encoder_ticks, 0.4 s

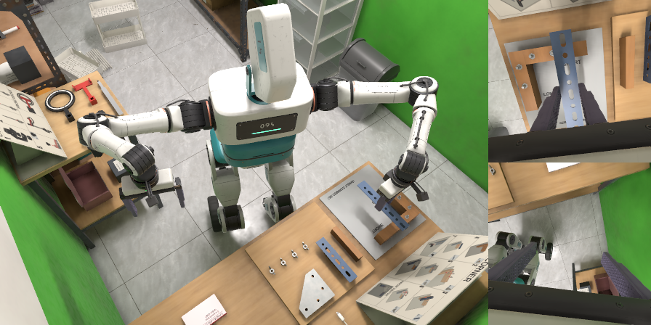R joints 147 70 -113 104 -63 115 -143, 350 -380 296, 0 0 -100, 0 -100 0, 128. L joints 126 68 -120 108 103 -90 59, 417 359 135, 1 -1 -100, 39 -92 1, 35. Torso joints 276. Base. Camera 880 -246 1312, -52 12 -84, 22 98 1
3720,2844,763,3236,1328,3358,417,128,3479,2826,688,3276,3224,1028,2719,35,276,0,0,2048

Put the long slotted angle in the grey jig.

3721,2843,763,3235,1328,3358,417,128,3525,3007,692,3294,3153,926,2591,25,275,0,0,2048
